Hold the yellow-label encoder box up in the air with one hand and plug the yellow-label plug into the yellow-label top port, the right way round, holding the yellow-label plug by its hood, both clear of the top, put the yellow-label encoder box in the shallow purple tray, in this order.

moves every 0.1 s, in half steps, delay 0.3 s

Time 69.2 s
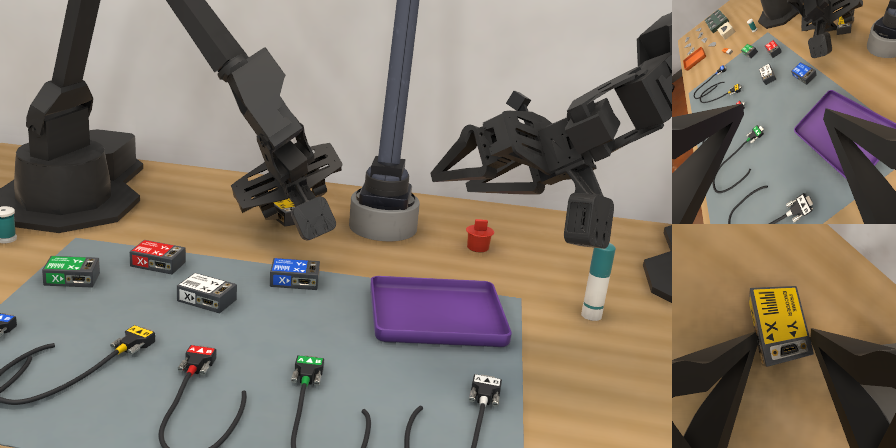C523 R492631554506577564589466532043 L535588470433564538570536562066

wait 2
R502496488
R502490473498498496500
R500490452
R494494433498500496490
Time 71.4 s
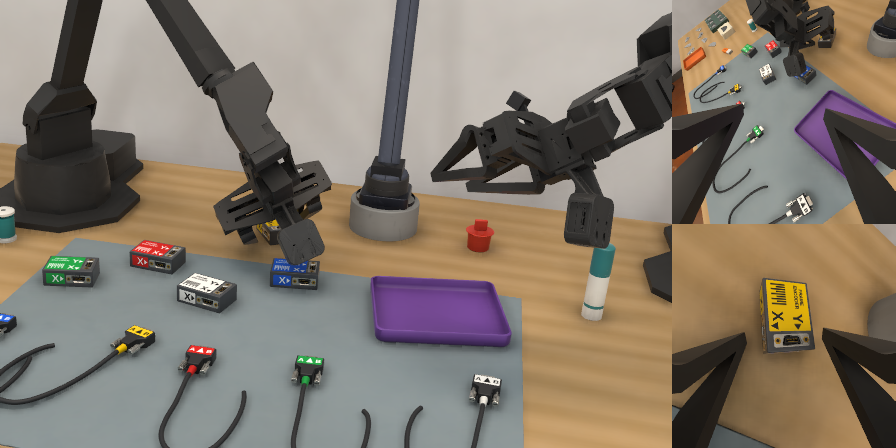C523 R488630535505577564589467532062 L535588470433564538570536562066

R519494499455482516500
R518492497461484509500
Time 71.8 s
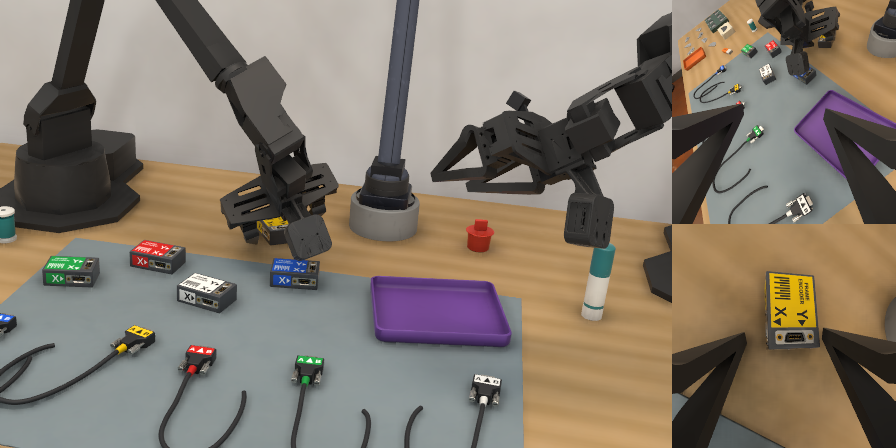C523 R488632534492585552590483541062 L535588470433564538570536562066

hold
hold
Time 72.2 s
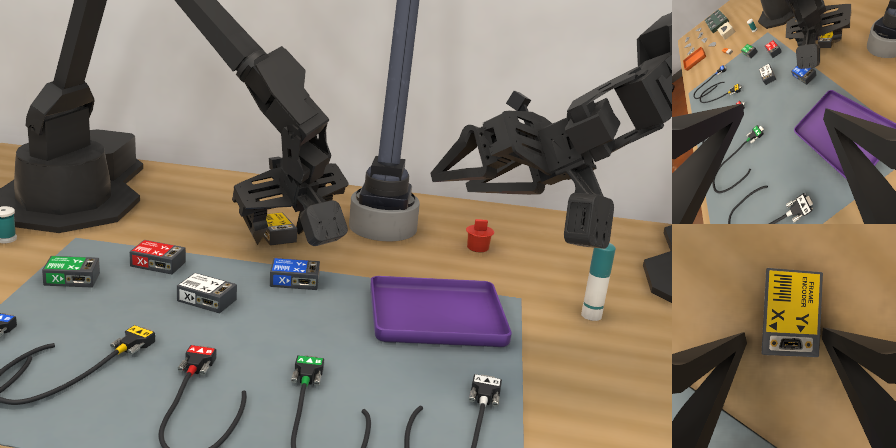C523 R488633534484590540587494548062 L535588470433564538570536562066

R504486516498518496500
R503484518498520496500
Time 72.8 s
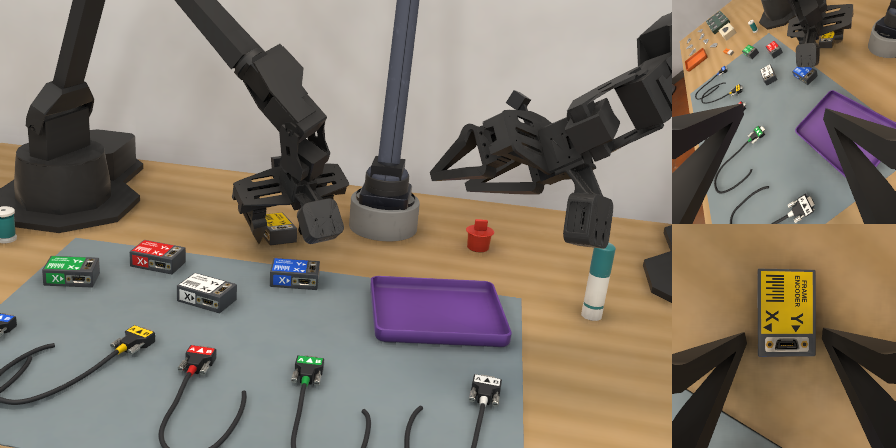C523 R488633535488591540592495540062 L534588469432564537569537562066

R508484503498502494460
R507484501498500494460
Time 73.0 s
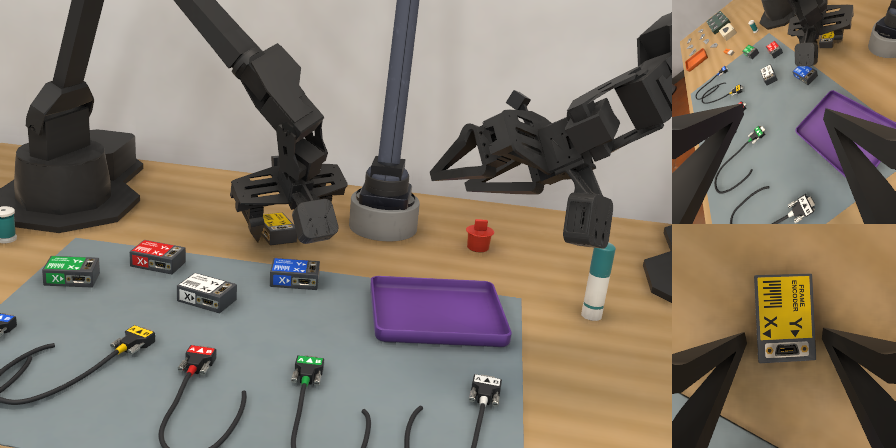C523 R488633536488591541592495538055 L534588469432564537569537562066

R507484501498500494490
R507482501498500496490 L501474502
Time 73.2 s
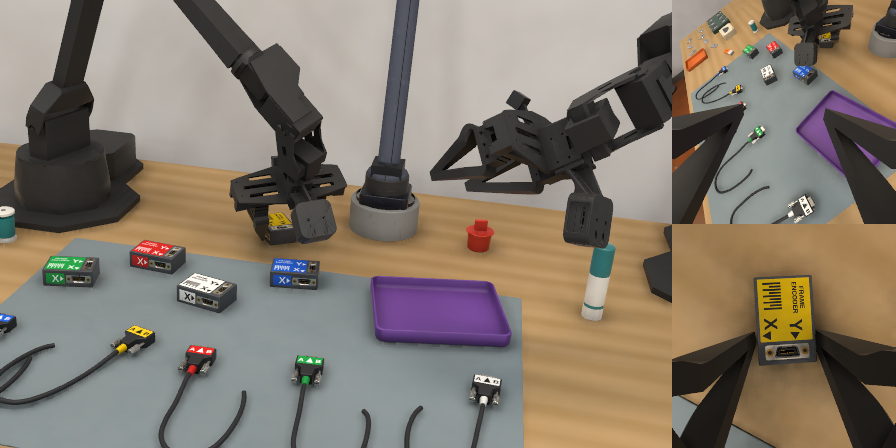C523 R488633536489591541593495537040 L534588469432564537569537562066

R509470494498500494490 L506474498497496503500
R510454487496502495500 L511474495498490501493
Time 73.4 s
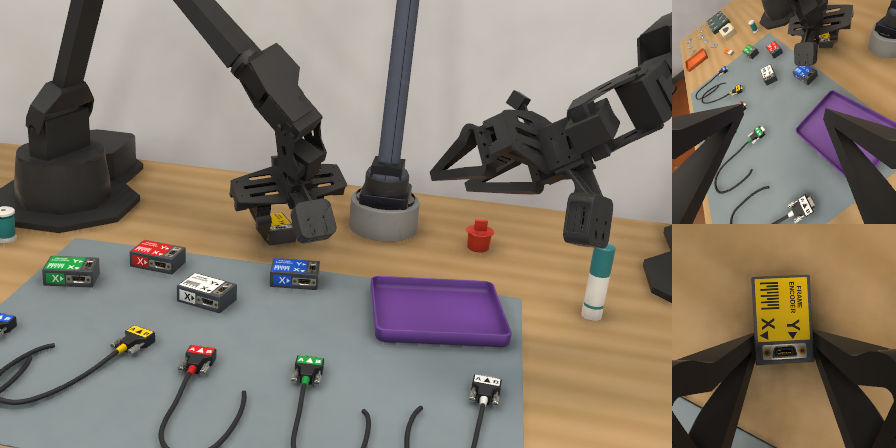C523 R488633536489591541593495537040 L534588469432564537569537562066

R513434478493506494500 L518478491502482495500
R516418465491514493500 L522480485504474490500
R519420451489532494500 L527484481507466486500
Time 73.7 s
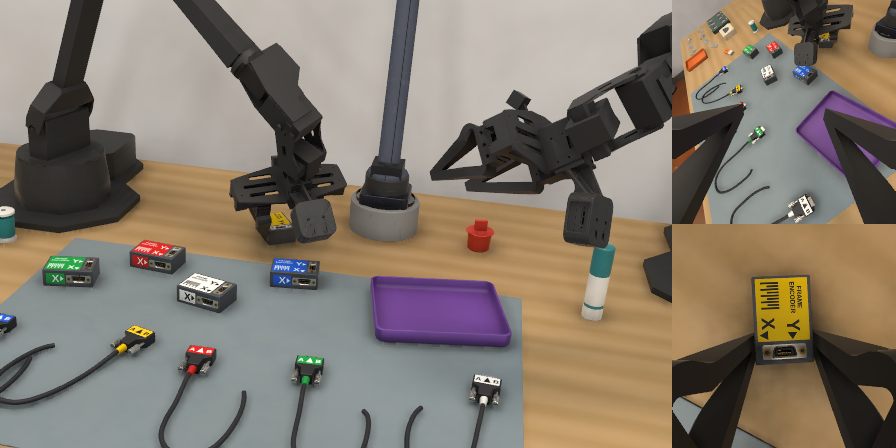C523 R488633536488590541593495537040 L535588470432564537569537562066

R523428439484552493500 L530486479510460483500
R526442427483570494500 L533488476510456481500
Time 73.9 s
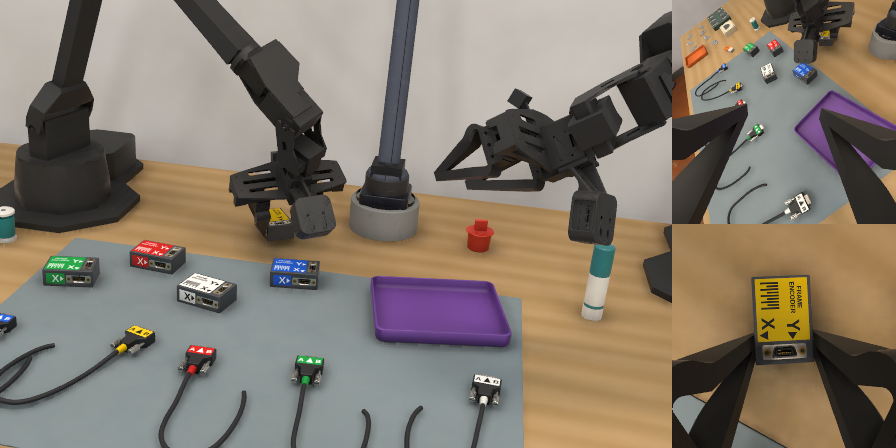C523 R488629535488591540593496536040 L536588469433565535567534566059

R529452417483582494500 L536490472511454480500
R530458410483590494500 L536490472510454483500
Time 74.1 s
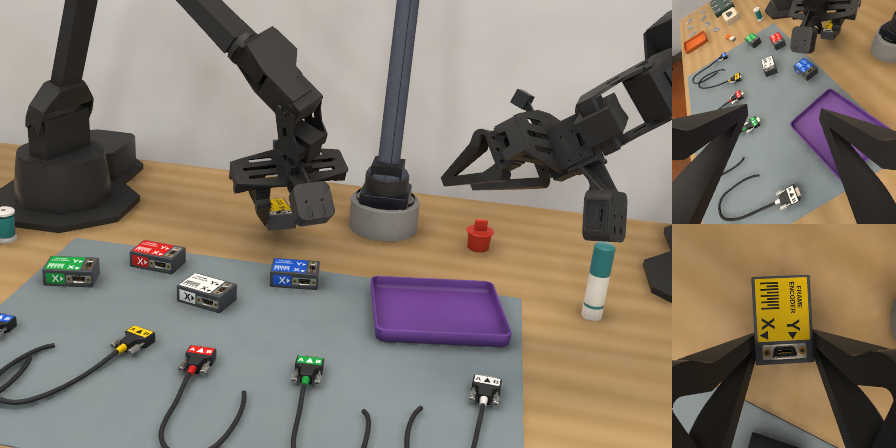C523 R488625532491592539596498528040 L538588468433568531562528573059

R531460406484594493500 L537492474511452485500
R533458405486594493500 L531492481507454486500
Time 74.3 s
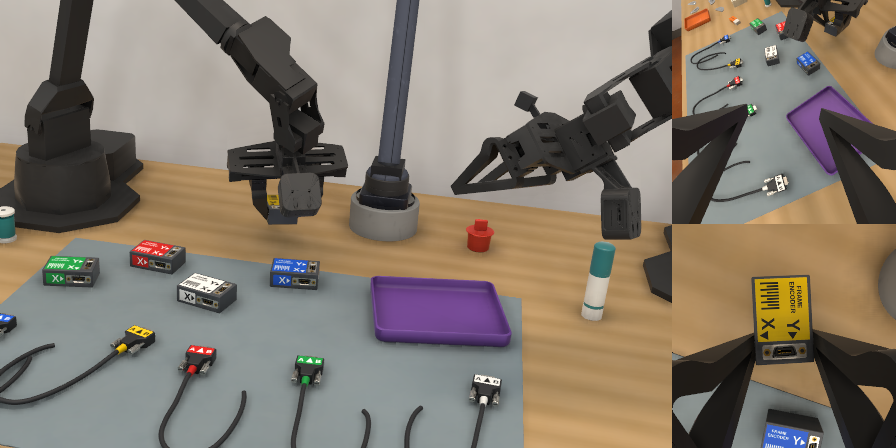C523 R490622528497593536600500509040 L540589466434571526554520582059

R530458404489594489500 L523496487508458488500
R529462406491596489500 L508506493507464491500
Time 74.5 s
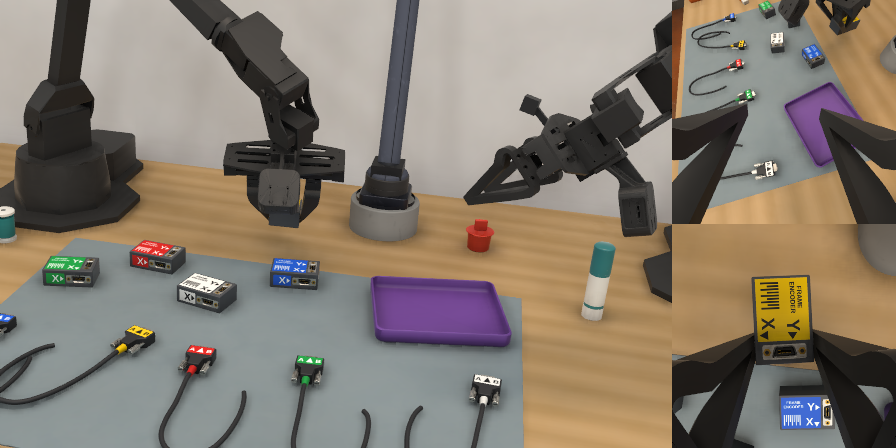C523 R491621521505594533599501483040 L543590464436574521544513589059

R525466408493596488500 L494518500506472493500
R523468409495596487500 L476524510505480496500
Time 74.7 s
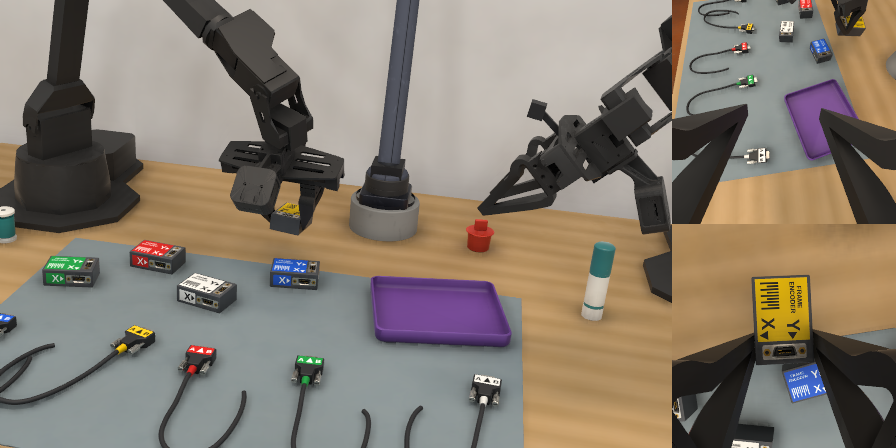C523 R492621515512595528591501458040 L545591462438577515532508594059

R523466409497594486500 L459526517501486497500
R524462406498594484500 L443528519500492500500
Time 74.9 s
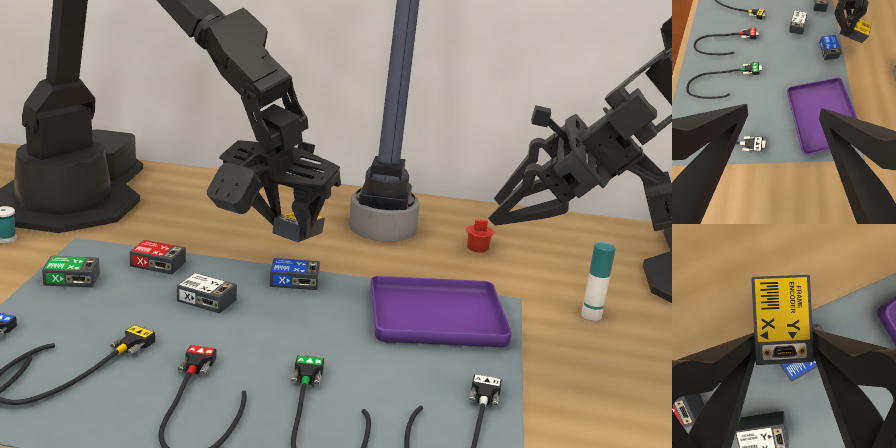C523 R494620508519596523576500436040 L546593461439579511523504597059

R526462403499594481500 L433526521499496503500
R526468405500588478500 L430524520
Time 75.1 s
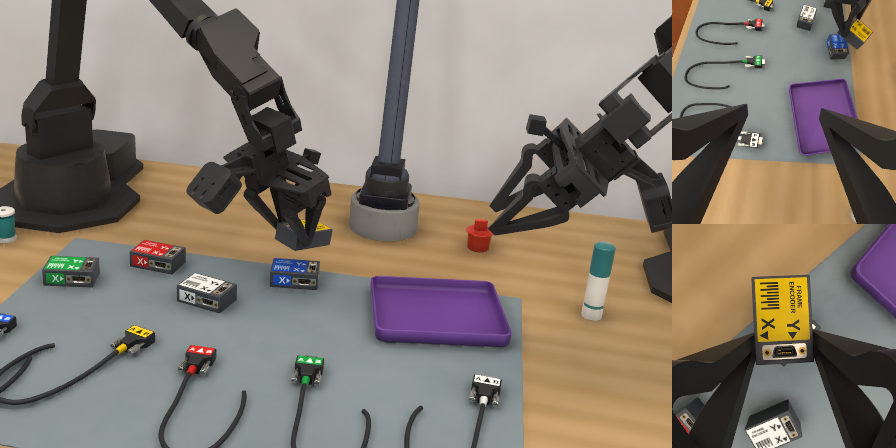C523 R495620502525595516557499418040 L545595462440579509517502599059

R524478410502580478500 L428520519
R521494418501564482500 L428520520497500508500
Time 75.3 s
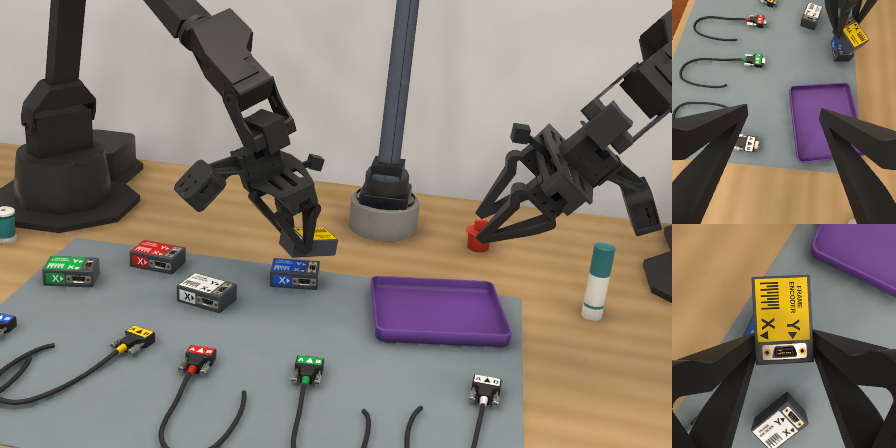C523 R496618494532594507527499404040 L540599464441580508515501599059

R520510427500548485500 L429520522
R518524437 L435518520
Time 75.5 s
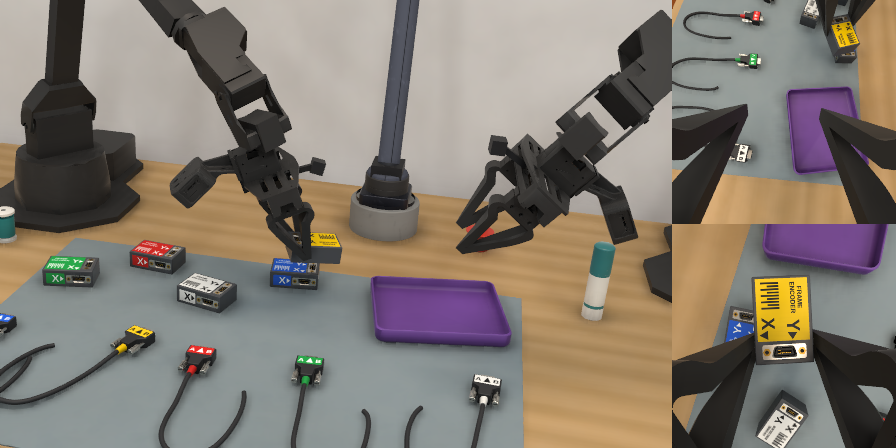C523 R497618489536593502509499400040 L536602465441580508515501599059

R514532445 L442512517
R512528454 L453504512
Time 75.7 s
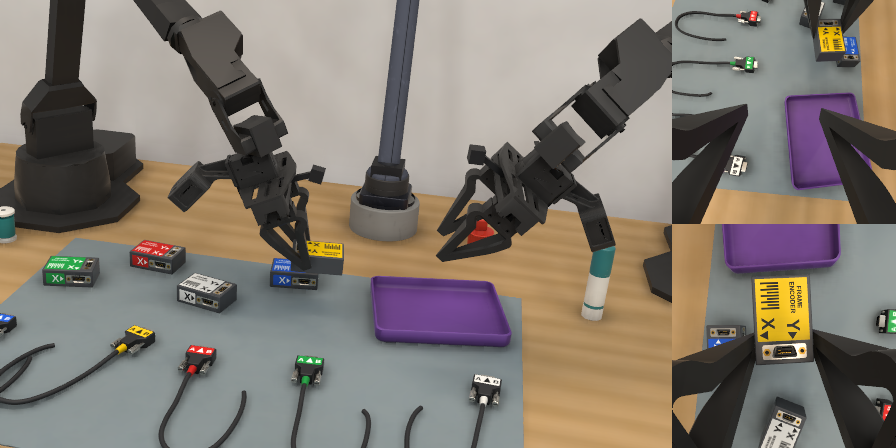C523 R498619483540592497491500400040 L531605467440580508515501599059

R511518463 L464496506
R510502472494500496500 L473490502
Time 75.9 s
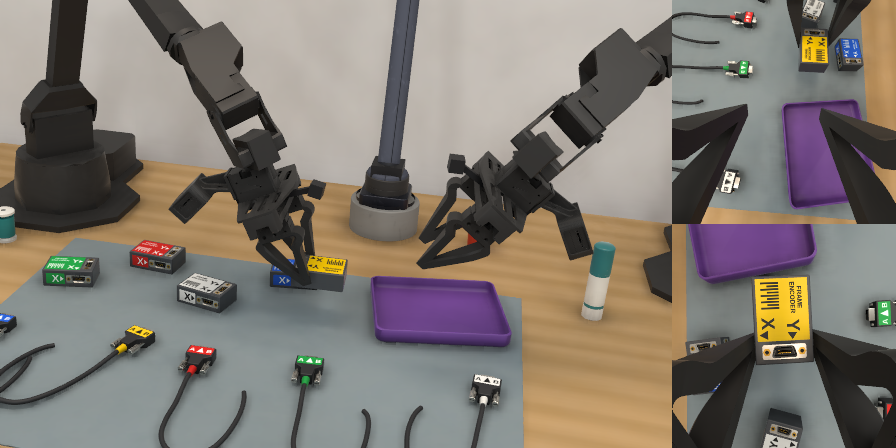C523 R499622480541591494484501401039 L527608469440580508515502599059

R511490478
hold
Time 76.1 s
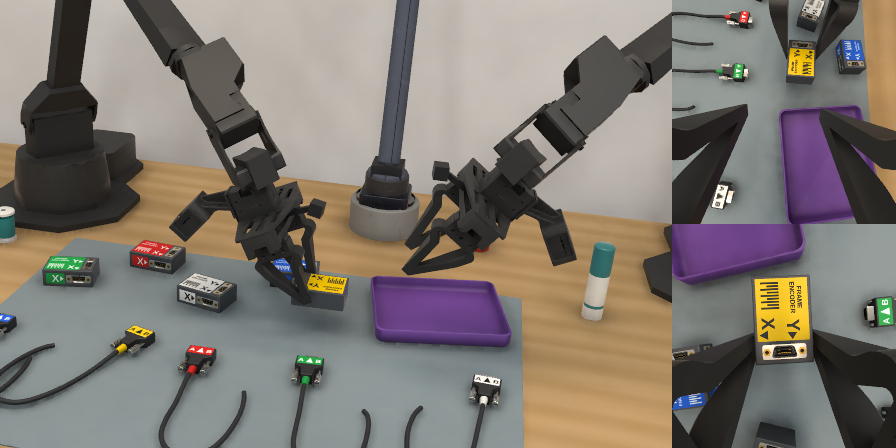C523 R499627477541591494483501401039 L525610470440580508515502599059

hold
R507492491492498497500
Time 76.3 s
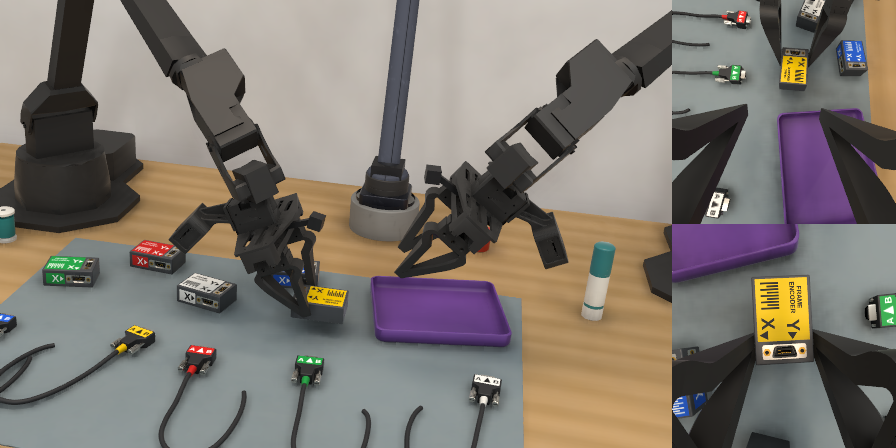C523 R500629476541591494483501401039 L523611471440580508515502599059

R505506496490498497500
R503516497488498498500
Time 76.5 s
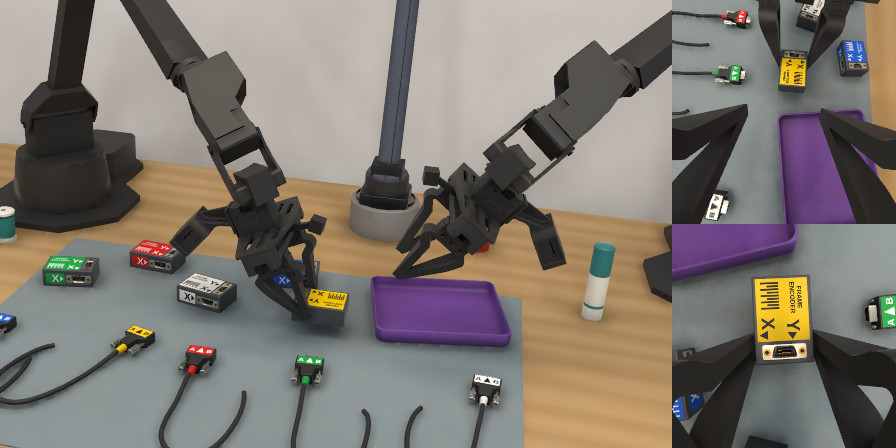C523 R500629476541591494483501401039 L523611471440580508515502599059

R503520501491498499519
R506514500493498499500
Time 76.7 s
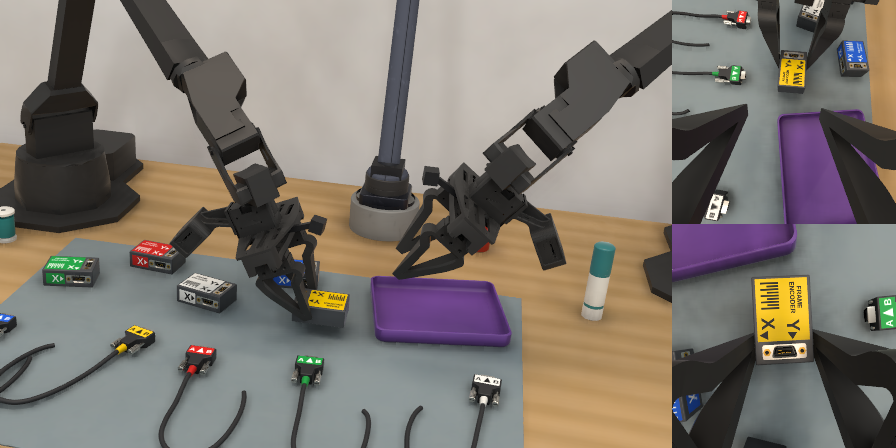C523 R500629475541591493483499401039 L523611471440580508515502599059

R506508498
R506504498
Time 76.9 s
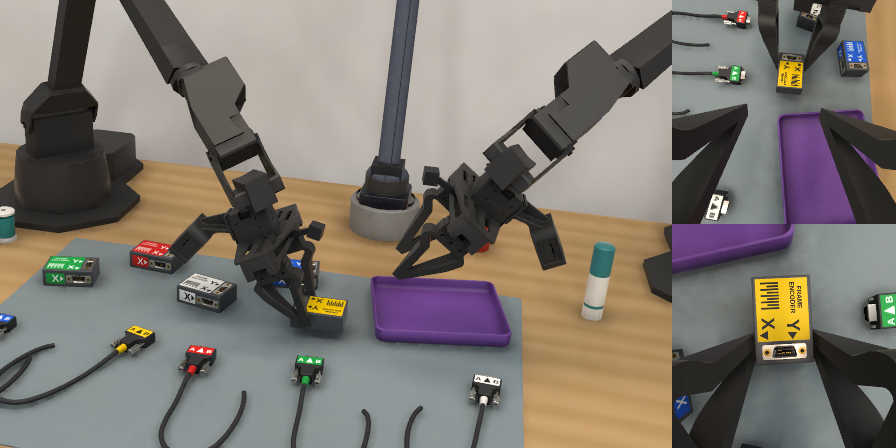C523 R500632475541591491483497401043 L523611471440580508515502599059

hold
hold
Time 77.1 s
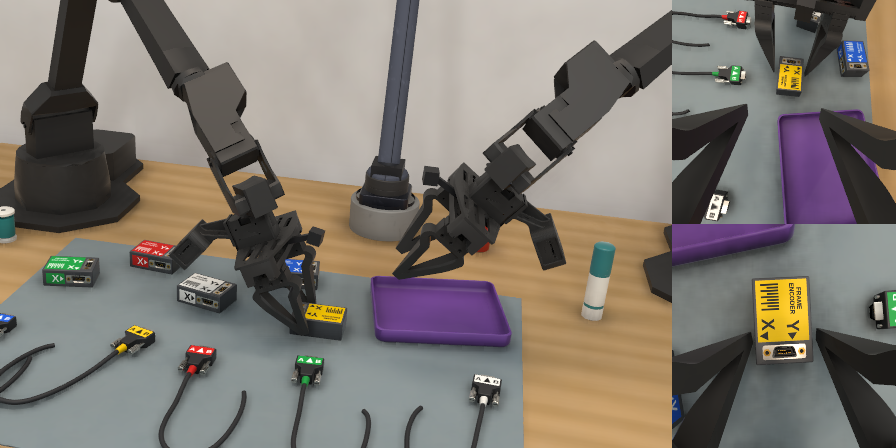C523 R500633475541591490484496401058 L523611471440580508515502599059

hold
hold
R503472490496502495500 L486478497
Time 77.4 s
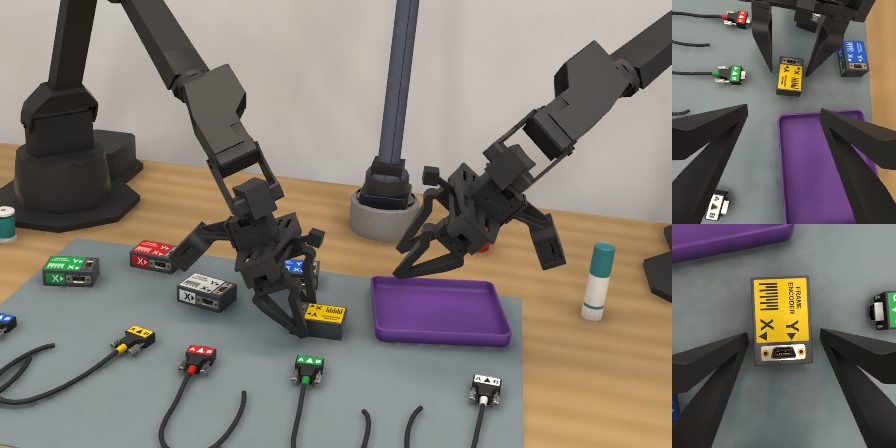C523 R500633475541591490484496401059 L523611471440580508515502599059

R500446485493502494500 L485478495
R491418484493500494500
R480394482492494497488
R461390477490478502500 L485482500
R440400470490458508500 L479486502497500503500
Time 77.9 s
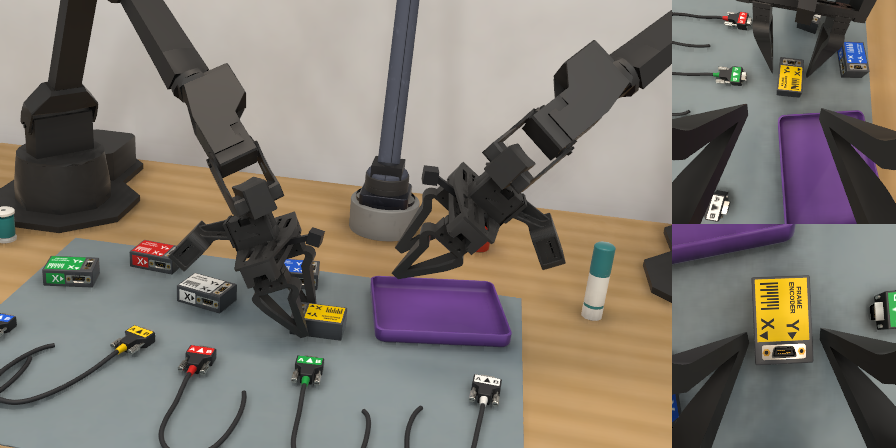C523 R499631475541591490485496401058 L523611471440580508515502599059

R415426465493436514500 L465488505
R393448459496422517500 L451492507
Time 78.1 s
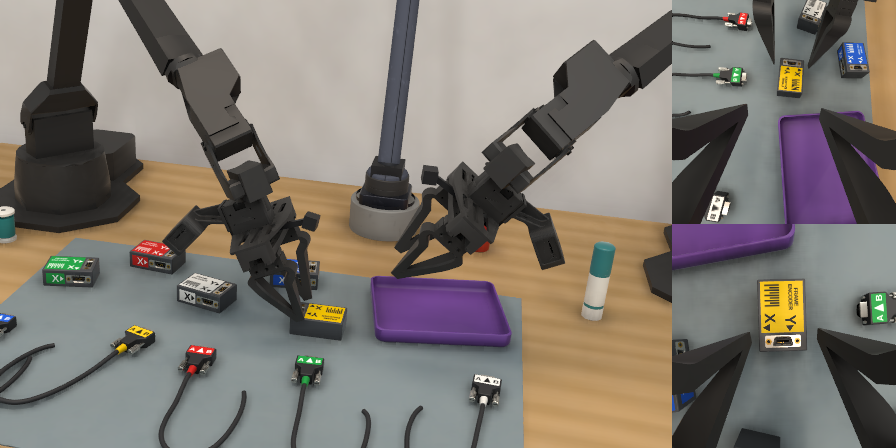C523 R496625475540591492488496401047 L523611471440580508515502599059

R381460456500412515500 L435496509498500505500
R376466455504408509500 L419500509
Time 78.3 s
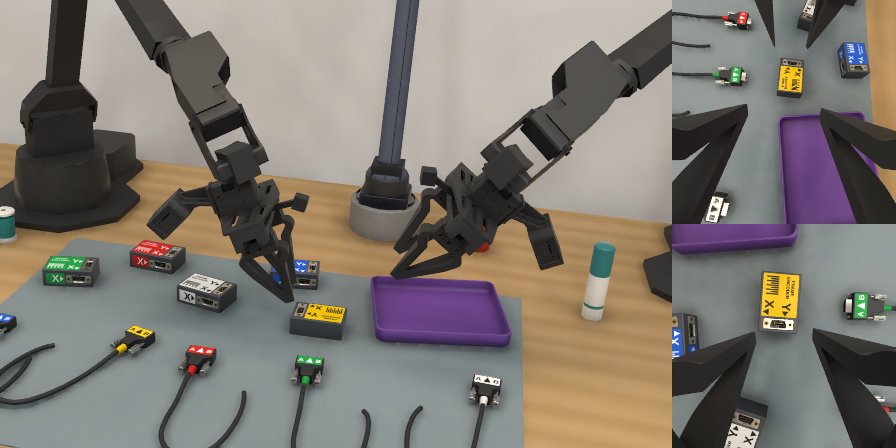C523 R491621474536593497506495400046 L522611471440580507515502599059

R376472455510408503500 L409504511500500504500
R381474456512410497500 L406506514
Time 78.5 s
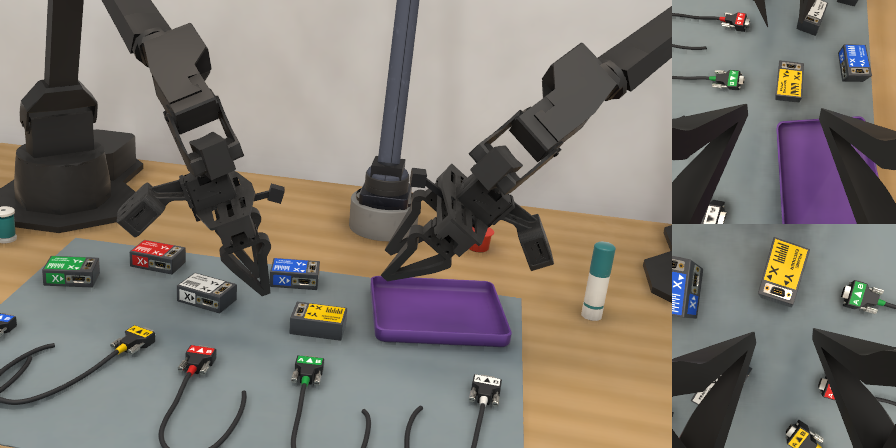C523 R479618470530595508537496407046 L517613472441580507514502599059

R393484459512420493500 L415506513
R410498465511434489500 L425506513499500507500
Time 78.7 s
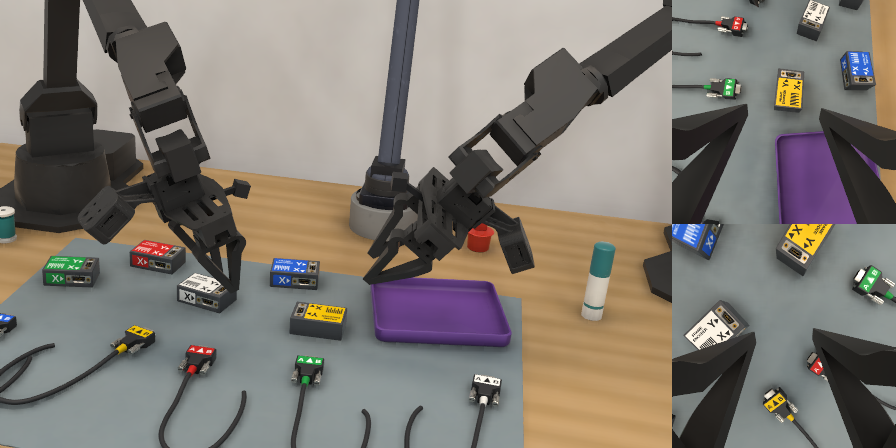C523 R471617469526595516555499417046 L512614472441580508514501599059

R438522475509456490500 L441506509499500507500
R464540485506474493500 L455504505
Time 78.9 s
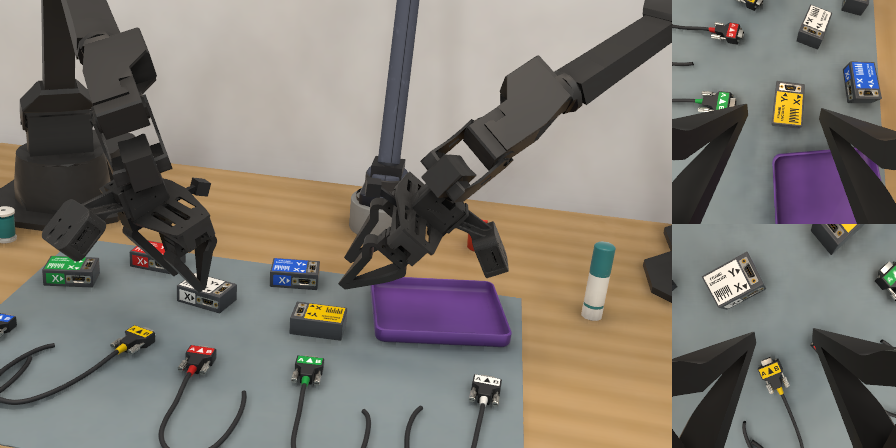C523 R462617466522594527574502433046 L506617474441580508514501599059

R485542491 L471504503500500504500
R500532494498494496500 L484504502
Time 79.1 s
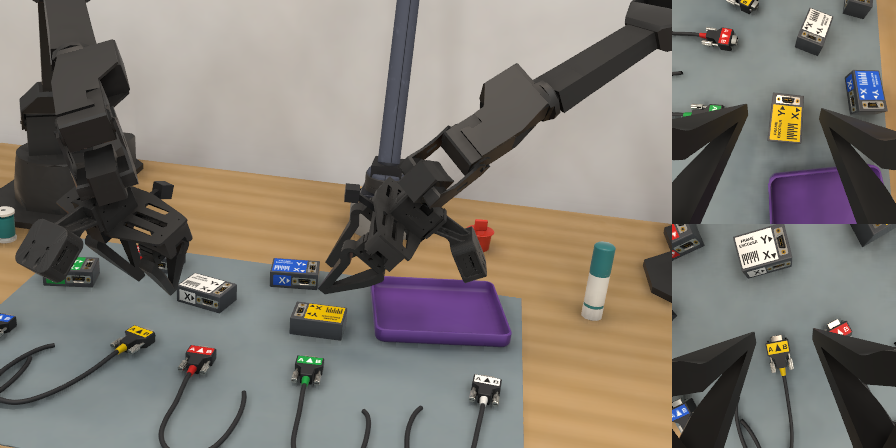C523 R455619464520592534584502445046 L502619475441580508515501599059

R502518495 L489496500500500504500
hold
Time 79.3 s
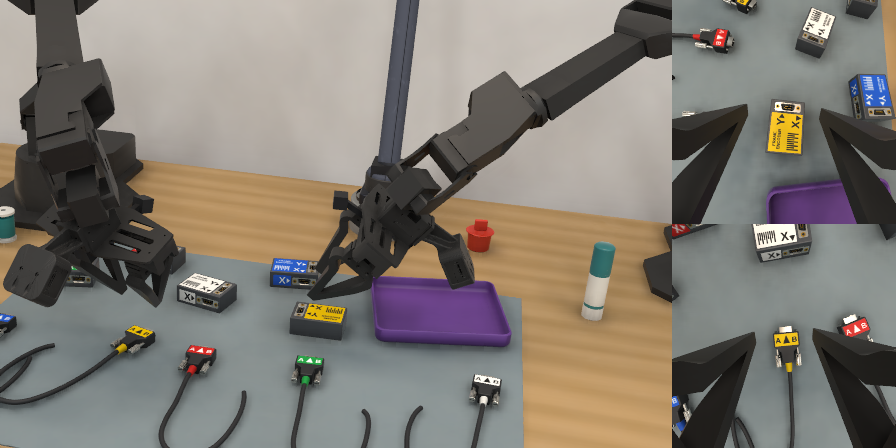C523 R454623464519591536586502449046 L500621475441580508515500599059

L492486501
hold
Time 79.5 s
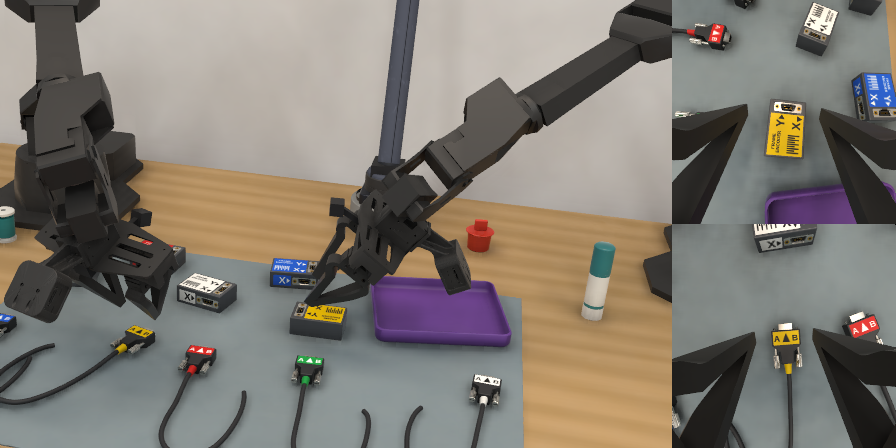C523 R454626463519591536587502450046 L500623475441580509515500599059

R500494496 L492486501
R500496489 L490494506497502503500
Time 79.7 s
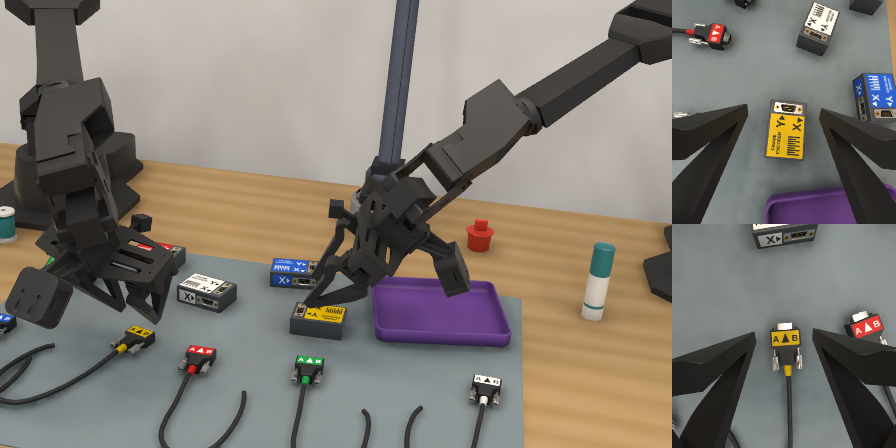C523 R454626463519591536587502450046 L500623475441580509515500599059

R498500479495498498500 L487504512495506504500
R500508474 L483518516491508506500
R499512472 L482528518491508506500
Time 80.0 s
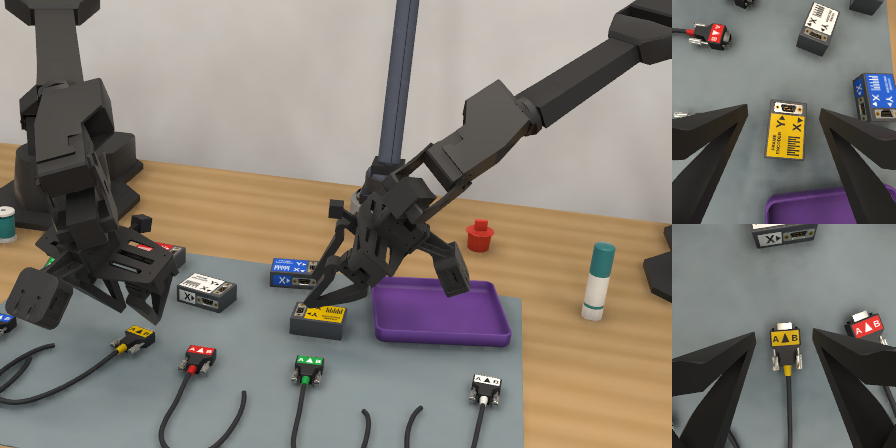C523 R454626463519591536587502450046 L500623475441580509514500599059

R499518481496500500500 L486536514493506505500
R501520491497500499500 L493536509
